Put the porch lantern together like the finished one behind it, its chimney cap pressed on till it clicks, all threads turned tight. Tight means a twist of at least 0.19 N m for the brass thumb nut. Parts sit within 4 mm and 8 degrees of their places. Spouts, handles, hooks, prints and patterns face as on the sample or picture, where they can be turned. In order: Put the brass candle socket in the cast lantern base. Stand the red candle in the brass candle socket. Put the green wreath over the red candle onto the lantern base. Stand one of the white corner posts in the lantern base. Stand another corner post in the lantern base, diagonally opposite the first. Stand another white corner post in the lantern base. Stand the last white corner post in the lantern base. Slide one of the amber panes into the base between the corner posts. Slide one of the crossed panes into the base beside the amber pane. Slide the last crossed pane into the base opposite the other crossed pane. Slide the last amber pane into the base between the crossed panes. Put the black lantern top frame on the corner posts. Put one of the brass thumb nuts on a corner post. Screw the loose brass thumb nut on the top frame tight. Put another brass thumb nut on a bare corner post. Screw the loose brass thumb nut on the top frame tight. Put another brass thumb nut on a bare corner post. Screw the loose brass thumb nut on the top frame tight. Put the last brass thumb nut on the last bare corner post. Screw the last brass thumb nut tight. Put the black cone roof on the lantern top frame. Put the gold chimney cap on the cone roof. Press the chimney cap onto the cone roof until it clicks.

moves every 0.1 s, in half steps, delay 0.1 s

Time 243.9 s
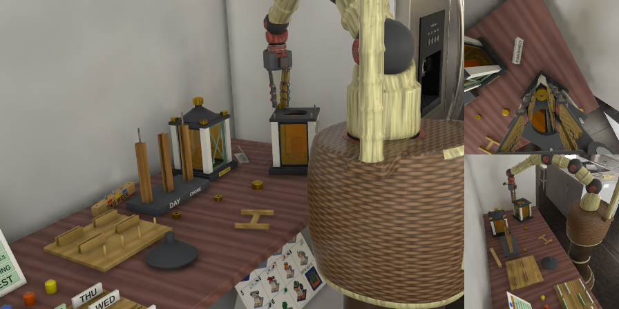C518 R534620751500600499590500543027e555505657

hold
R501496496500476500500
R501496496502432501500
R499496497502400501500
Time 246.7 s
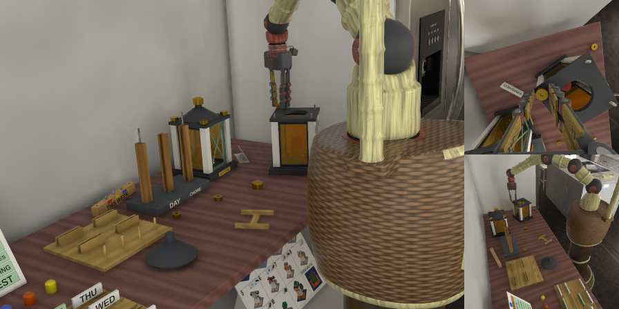C518 R534620751500600500576500435034e555505657

R501494496501390498500
R501496496500414500500
R499496497500458500500
hold
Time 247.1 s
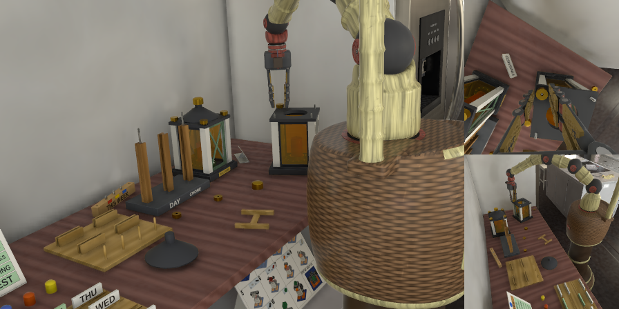C518 R534620751500600499600500498034e555505657

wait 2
R501494496500500500479
hold
R501496496
hold
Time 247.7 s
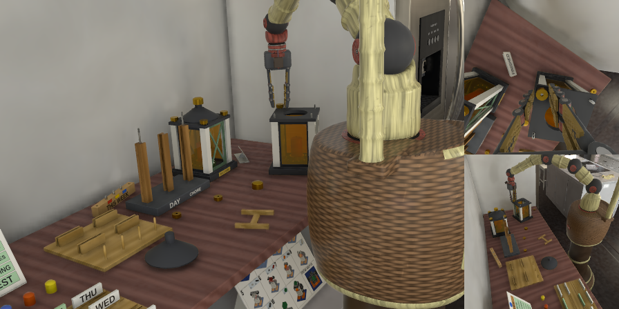C518 R534619751500600499600500499034e555505657

hold
hold
hold
hold
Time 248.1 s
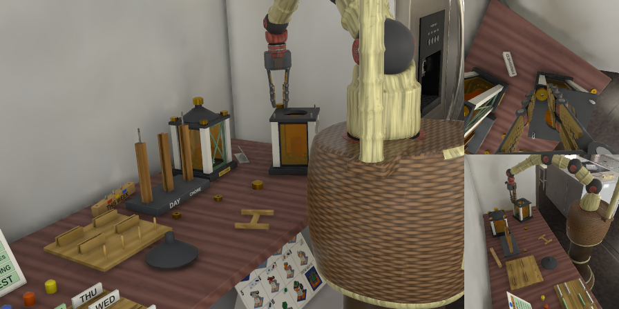C518 R534620751500600499600500499026e555505657

R501496496502524501500
R501496496502568501500
R501496496500600500500
R501496496500610500500
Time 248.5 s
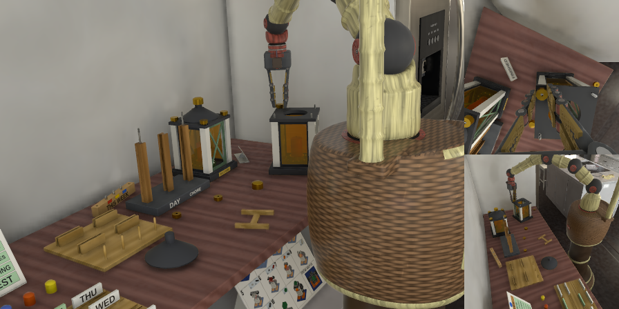C518 R534620751500600500597500476025e555505657

R501496496500612500500
R501496496500612500500
R501496496500610500500
R501496496500610500500
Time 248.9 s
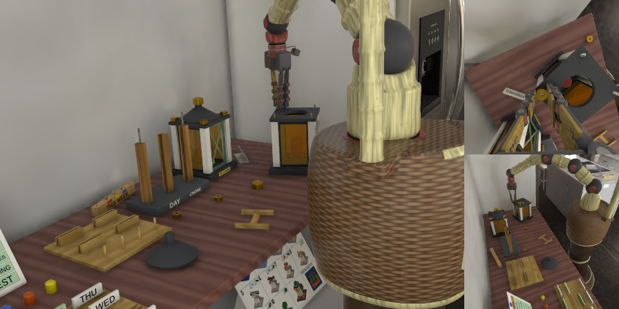C518 R535620751501600500548500412025e555505657

R499496494500612500500
R499496494502612501500
R498496496501610503500
R498496496499610502500
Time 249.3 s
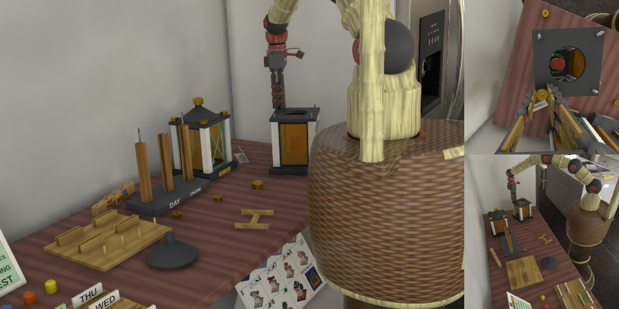C518 R535620751501600500467500406025e555505657

R498496496500612500500
R498496496500612500500
R498496496502610501500
R498496496502610501500
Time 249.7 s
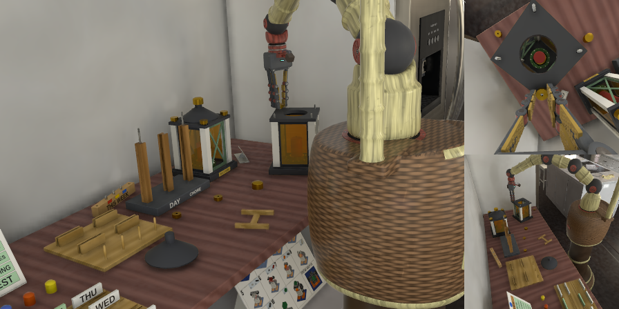C518 R535620751501600499408500461025e555505657

R498496496502612501500
R498496496502612501500
R498496499502610501500
R498496499502610501500
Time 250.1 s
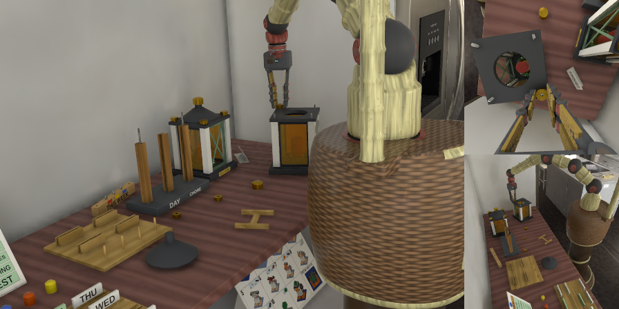C518 R535620751501600500409501542025e555505657

R498496499502612501500
R498496499502612501500
R498496499502610501500
R498496499502610501500
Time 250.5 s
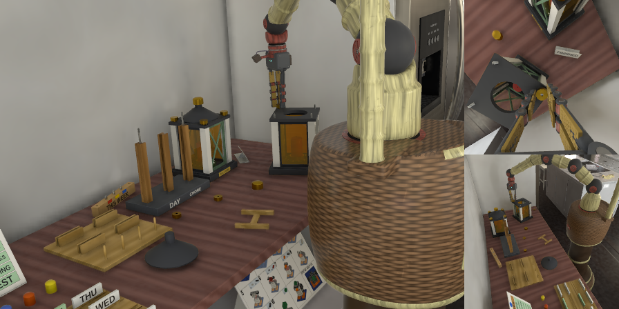C518 R535620750501600499470501595025e555505657

R499496497502612501500
R499496497502612501500
R501496498502610501500
R501496498502610501500
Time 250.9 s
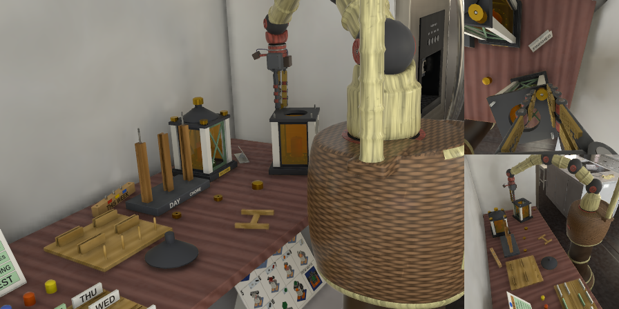C518 R534620751500600499550501587025e555505657

R501496498500586500500
R499496497500542500500
hold
hold
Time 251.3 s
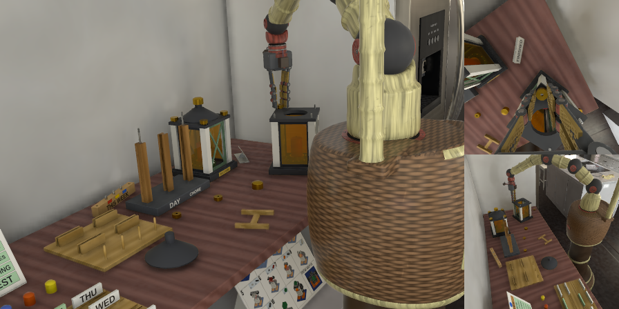C518 R534620751500600499590500544025e555505657

R501496498501500498510
R501496498501500498509
hold
R502496497502500501500
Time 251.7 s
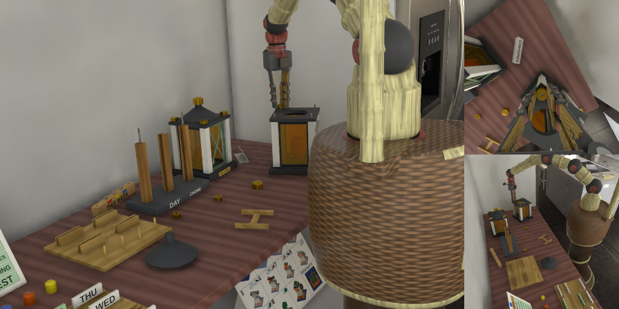C518 R534620751500600499590500543025e555506657

hold
R501496496
hold
hold
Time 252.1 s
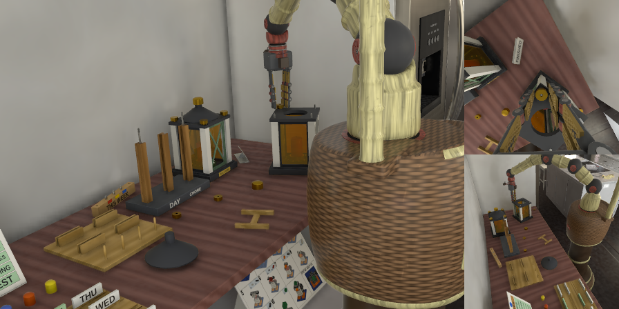C518 R534620751500600500590500543034e555505657

R501494496500492500500
R501496496500454500500
R502496497500414500500
R501496496500396500500
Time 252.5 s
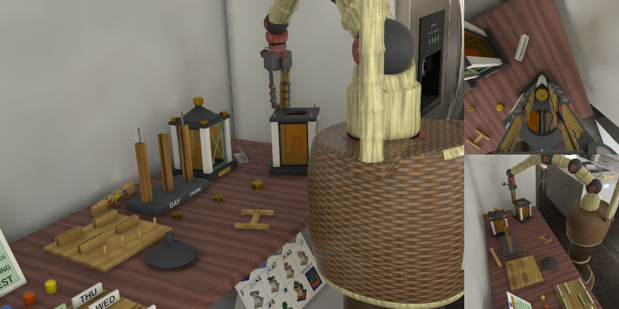C518 R534620751500600500578500563034e555505657

R501496496500392500500
R501496496500390500500
R501496496500390500500
R499494497502390501500
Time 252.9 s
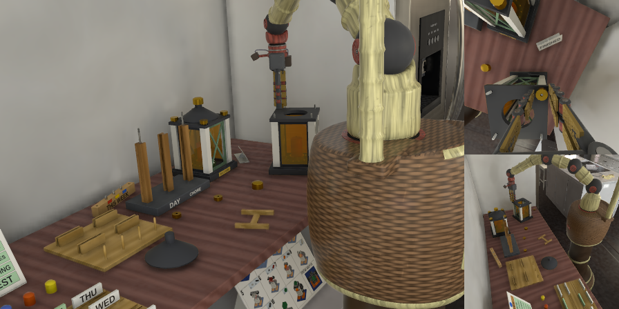C518 R534620751500600499508501600034e555505657

R501496496502392501500
R502496497501392498500
R502496497501390498500
R499494497500390500500
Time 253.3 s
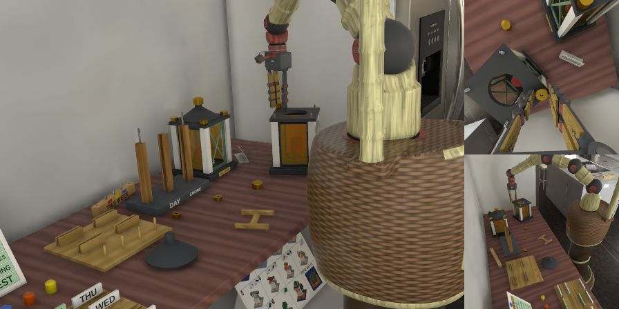C518 R535620751500600500433500574034e555505657

R501494496500392500500
R501496496500392500500
R501496496500390500500
R501496496500390500500
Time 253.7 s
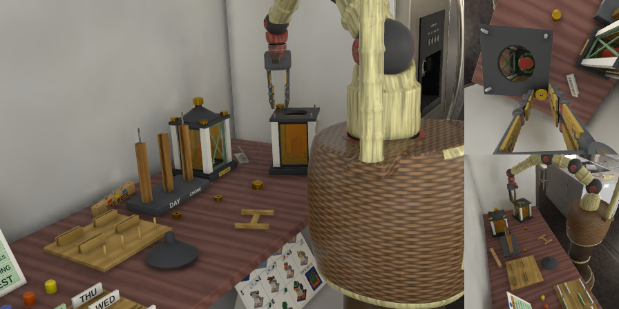C518 R534620751500600500400500501034e555505657

R501494496500392500500
R501496496500392500500
R499496497501390498500
R501496496501390498500
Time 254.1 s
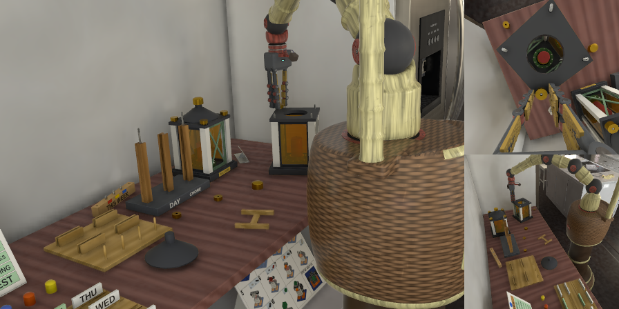C518 R534620751500600499431500428034e555505657

R501496496500392500500
R501496496500392500500
R501496496502398501500
R501494496500436500500
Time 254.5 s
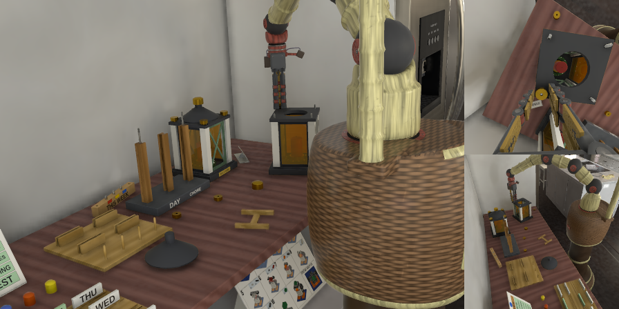C518 R534620751500600500505500400034e555505657

R501494496500478500500
hold
hold
R502496497500500500479
hold
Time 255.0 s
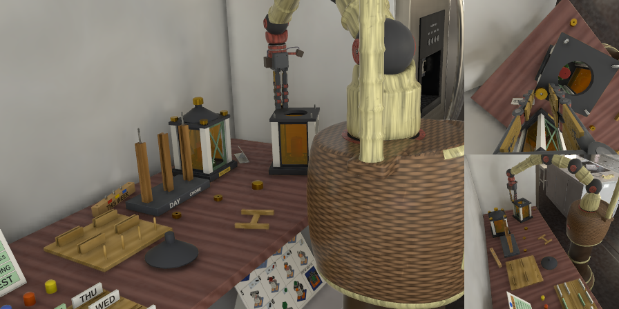C518 R534620750500600500523500403034e555505657

hold
hold
hold
hold
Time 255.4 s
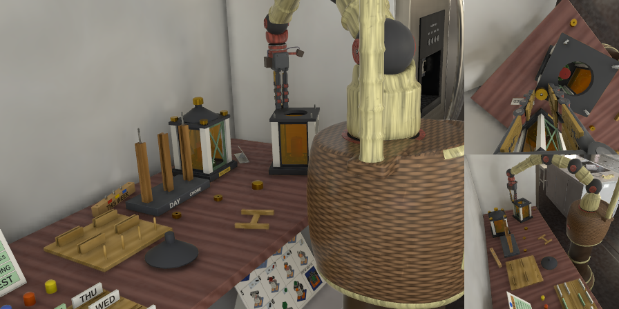C518 R535620751500600499524499403029e555505657

R499496494
hold
hold
hold
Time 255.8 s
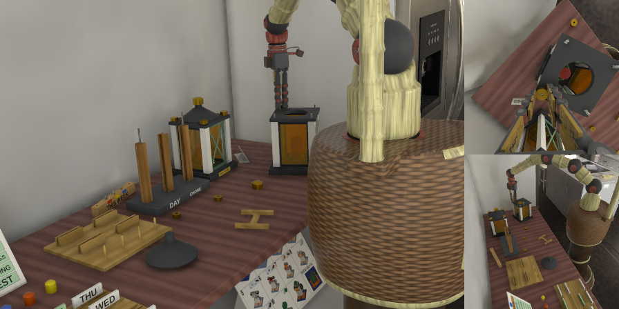C518 R535620751500600500524500403025e555505657

R499496494500508500500
R499496494500546500500
R499496494500586500500
R499496494500606500500
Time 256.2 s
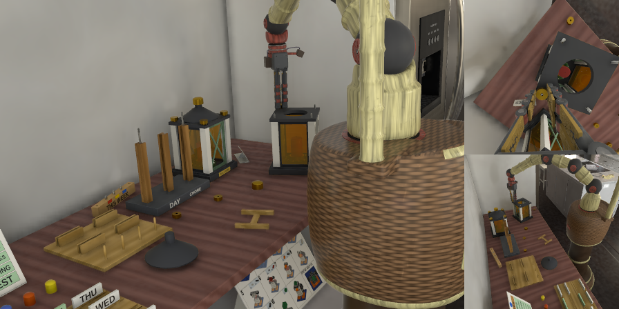C518 R535620751500600500510500400025e555505657

R499496494500610500500
R499496494500610500500
R499496494502610501500
R499496494502610501500
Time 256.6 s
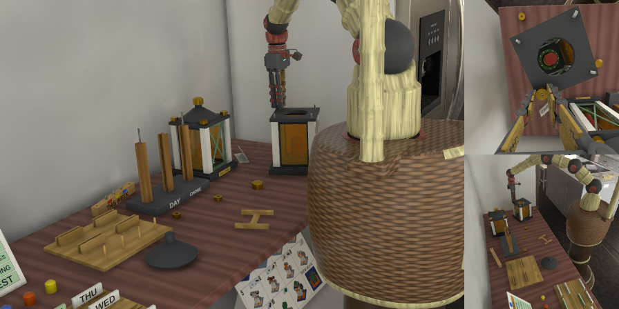C518 R535620751501600500436500424025e555505657

R498496496500612500500
R498496496499612502500
R498496496502610501500
R498496496502610501500
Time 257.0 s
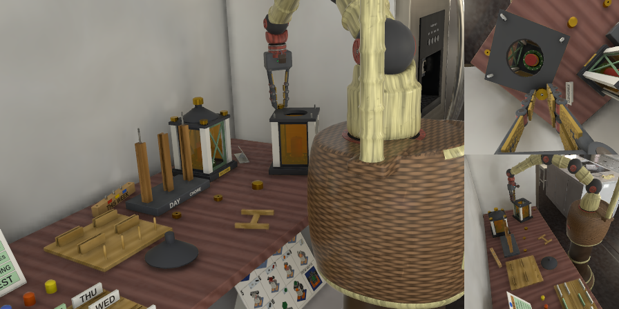C518 R535620751501600499400501495025e555505657

R498496496501610503500
R498496496499610502500
R499496497500610500500
R499496497502612501500
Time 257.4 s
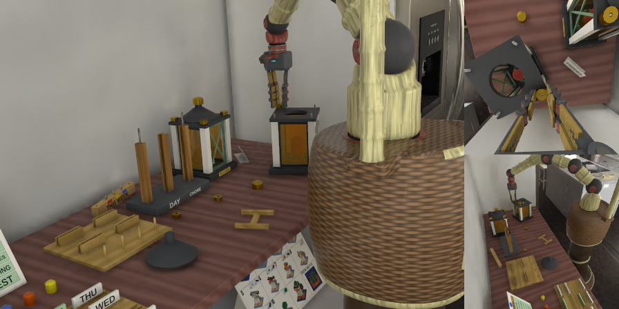C518 R535620750501600499428501569025e555505657

R499496497502612501500
R499496497502610501500
R499496497502608501500
R499496497502608501500
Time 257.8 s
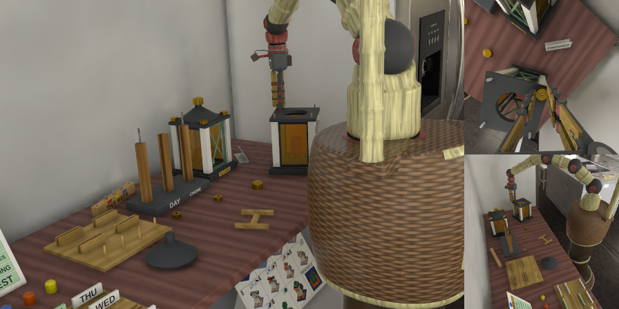C518 R534620750500600499503501600025e555505657

R499498497502610501500
R499498497500610500500
R501498496500602500500
R501498496500564500500
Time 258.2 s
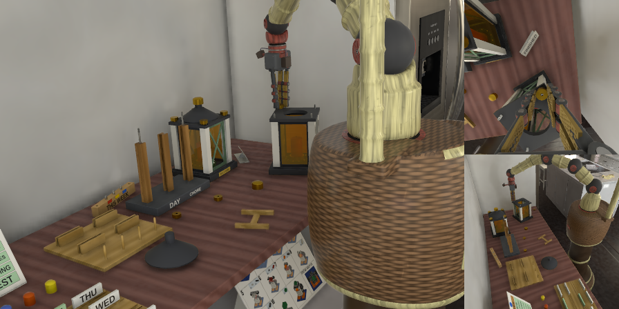C518 R534620751500600499575500566025e555505657

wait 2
R501496496500500500500
hold
R501496496500500500510
R501496496500500500509
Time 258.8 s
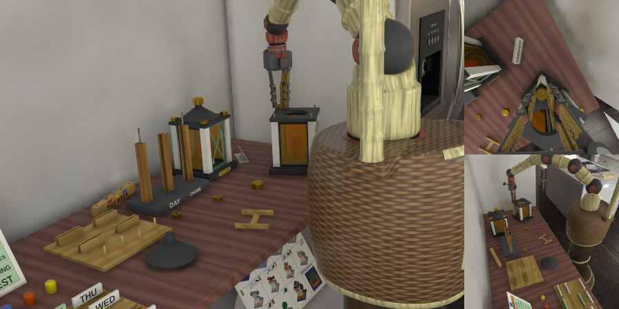C518 R534620751500600499591500543025e555505657

hold
hold
hold
hold
R502496497500492500500
